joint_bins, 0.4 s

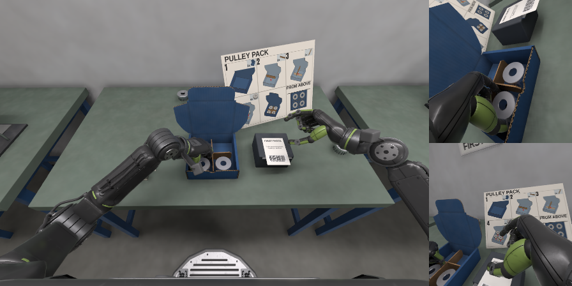R joints -1 53 1 115 92 -37 12, 467 -233 177, 20 77 -60, 94 2 35, 39, tips 15 9 124, 15 84 125, 6 44 74, -10 40 66, -21 39 59. L joints 30 25 -44 112 35 -77 10, 436 43 33, 0 0 -100, -73 69 0, 35, tips 16 -12 124, 14 -79 125, 6 -45 63, -10 -43 56, -22 -42 51. Torso joints 437. Base. Head 0 52. Camera 97 -2 580, 62 0 -78, 0 -100 0

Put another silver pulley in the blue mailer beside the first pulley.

128 128 128 128 128 128 128 105 128 128 128 128 128 128 128 128 128 128 128 128 128 128 128 128 128 128 128 128 128 128 111 128 143 129 127 113 130 128 128 128 128 128 128 128 128 128 128 128 128 128 128 128
